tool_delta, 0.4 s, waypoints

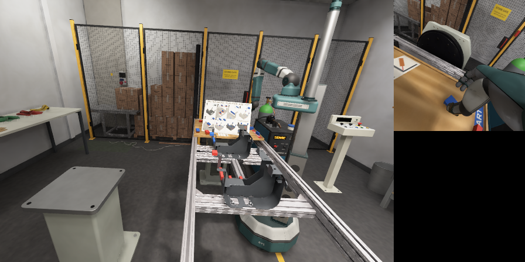R 487 442 1681, -33 94 3, 2 -2 100, 44, tips 15 17 125, 21 76 125, 4 76 125. Base. Camera 517, 2 34 94, 100 -5 0

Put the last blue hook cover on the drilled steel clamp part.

R500501499501511518501t500500500i500500500m500500501 B500500500
